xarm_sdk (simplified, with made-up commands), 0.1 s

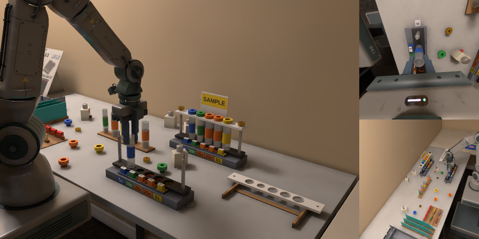R 381 -76 145, -1 1 -100, 100 -3 -1, 25. Base. Camera -361 -819 582, 76 56 -33, 60 -80 2
arm.set_servo_cartesian([381.2, -75.9, 144.7, -179.5, -0.4, 88.2])
arm.set_gripper_position(196)
base.move(0.0, 0.0, 0.0)

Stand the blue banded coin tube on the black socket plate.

arm.set_servo_cartesian([381.1, -75.9, 141.0, -179.5, -0.4, 88.2])
arm.set_gripper_position(159)
